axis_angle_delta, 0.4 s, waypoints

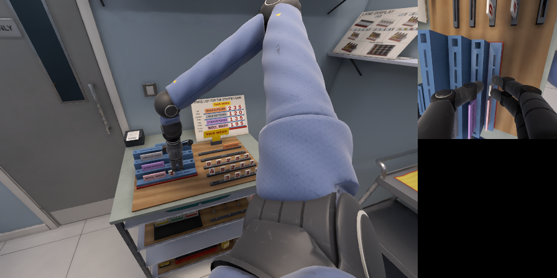R 614 -443 969, 24 -16 -96, -80 53 -29, 13, tips 0 -19 176, 15 17 177, -15 17 178. Base. Head -51 33. Camera 111 -75 1517, 52 -65 -55, -78 -62 0

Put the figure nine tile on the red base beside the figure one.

position: -6.6 -14.0 -0.9; rotation: 0.56 0.83 -0.03 14.0; gripper: 1.4; thumb: 0.0 0.0 0.0; index: 0.0 -0.1 0.0; middle: 0.0 0.0 0.0
base: 0.0 0.0 0.0
